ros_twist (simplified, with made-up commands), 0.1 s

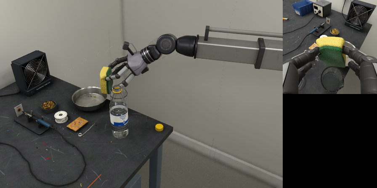R 442 960 179, 16 81 -56, 99 -14 7, 39, tips 18 -26 147, 18 30 148, -18 49 146, -18 -49 147. Camera -490 1025 745, 81 -15 -57, -19 -98 0

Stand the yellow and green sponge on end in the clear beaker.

twist: {linear: {x: -0.004, y: -0.090, z: 0.006}, angular: {x: 0.19, y: 0.63, z: -0.54}}
gripper: {position: 0.024}
thumb: {thumb_x: 0.000, thumb_y: 0.000, thumb_z: 0.000}
index: {index_x: 0.000, index_y: 0.000, index_z: 0.000}
middle: {middle_x: 0.000, middle_y: 0.000, middle_z: 0.000}
ring: {ring_x: 0.000, ring_y: 0.000, ring_z: 0.000}
